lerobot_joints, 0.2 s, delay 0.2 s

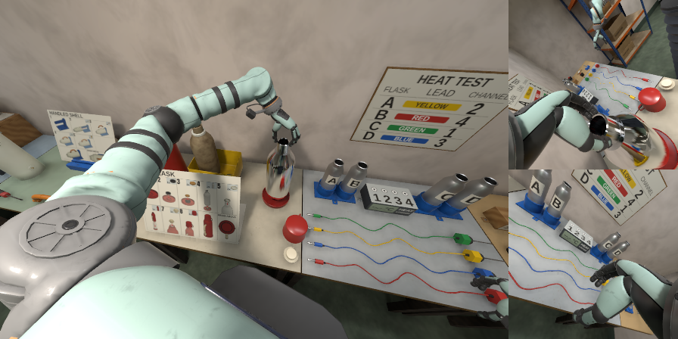R joints -3 98 -29 123 45 -41 82, 354 -429 223, 0 0 -100, 99 -12 0, 54, tips 13 6 104, 17 73 105, 3 73 105. L joints 70 50 -54 74 132 -86 -26, 544 158 359, 0 0 -100, -12 99 0, 42, tips 13 -12 105, 17 -65 105, 3 -67 105. Torso joints 354. Base. Head 27 47. Camera 81 35 743, 59 31 -75, 45 -89 -2
{"right_j1.pos": -2.6, "right_j2.pos": 97.7, "right_j3.pos": -29.5, "right_j4.pos": 123.1, "right_j5.pos": 45.4, "right_j6.pos": -41.4, "right_j7.pos": 82.1, "right_grip.pos": 67, "right_thumb_x.pos": 12.7, "right_thumb_y.pos": 5.9, "right_thumb_z.pos": 104.5, "right_index_x.pos": 17.4, "right_index_y.pos": 72.5, "right_index_z.pos": 105.4, "right_middle_x.pos": 3.0, "right_middle_y.pos": 72.6, "right_middle_z.pos": 105.0, "left_j1.pos": 69.6, "left_j2.pos": 49.9, "left_j3.pos": -53.5, "left_j4.pos": 73.8, "left_j5.pos": 132.4, "left_j6.pos": -86.1, "left_j7.pos": -26.2, "left_grip.pos": 52, "left_thumb_x.pos": 13.0, "left_thumb_y.pos": -11.6, "left_thumb_z.pos": 104.8, "left_index_x.pos": 17.3, "left_index_y.pos": -65.0, "left_index_z.pos": 105.5, "left_middle_x.pos": 3.0, "left_middle_y.pos": -66.7, "left_middle_z.pos": 105.4, "t1.pos": 354.2, "forward.pos": 0.0, "left.pos": 0.0, "turn_left.pos": 0.0, "pan.pos": 26.7, "tilt.pos": 46.9}

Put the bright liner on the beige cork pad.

{"right_j1.pos": -2.5, "right_j2.pos": 97.6, "right_j3.pos": -29.5, "right_j4.pos": 123.0, "right_j5.pos": 45.5, "right_j6.pos": -41.5, "right_j7.pos": 82.0, "right_grip.pos": 67, "right_thumb_x.pos": 12.8, "right_thumb_y.pos": 5.9, "right_thumb_z.pos": 104.5, "right_index_x.pos": 17.3, "right_index_y.pos": 72.5, "right_index_z.pos": 105.5, "right_middle_x.pos": 3.0, "right_middle_y.pos": 72.0, "right_middle_z.pos": 105.0, "left_j1.pos": 71.6, "left_j2.pos": 50.5, "left_j3.pos": -53.3, "left_j4.pos": 73.6, "left_j5.pos": 134.2, "left_j6.pos": -88.1, "left_j7.pos": -24.6, "left_grip.pos": 80, "left_thumb_x.pos": 13.0, "left_thumb_y.pos": -0.6, "left_thumb_z.pos": 104.8, "left_index_x.pos": 17.4, "left_index_y.pos": -77.7, "left_index_z.pos": 105.5, "left_middle_x.pos": 3.9, "left_middle_y.pos": -77.8, "left_middle_z.pos": 105.5, "t1.pos": 354.2, "forward.pos": 0.0, "left.pos": 0.0, "turn_left.pos": 0.0, "pan.pos": 26.7, "tilt.pos": 46.9}
